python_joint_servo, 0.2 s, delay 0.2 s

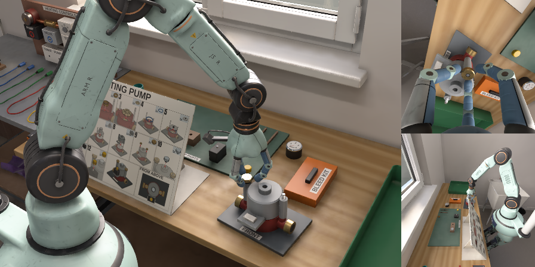R joints 34 20 120 8 35 -39, 330 -234 132, 0 0 -100, 100 -3 0, 33, tips 0 -24 146, 21 12 146, -22 13 147. Torso joints 280. Base. Camera -443 -704 936, 63 50 -59, 57 -82 -7
arm.servo_j([0.600, 0.341, 2.089, 0.138, 0.607, -0.676])
arm.gripper.move(0.033)
arm.move_thumb(0.000, -0.024, 0.146)
arm.move_index(0.021, 0.012, 0.146)
arm.move_middle(-0.022, 0.013, 0.147)
torso.move(0.280)
base.move(0.000, 0.000, 0.000)

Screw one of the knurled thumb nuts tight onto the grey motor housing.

arm.servo_j([0.599, 0.343, 2.085, 0.136, 0.612, -1.511])
arm.move_thumb(0.000, -0.024, 0.147)
arm.move_middle(-0.022, 0.013, 0.146)
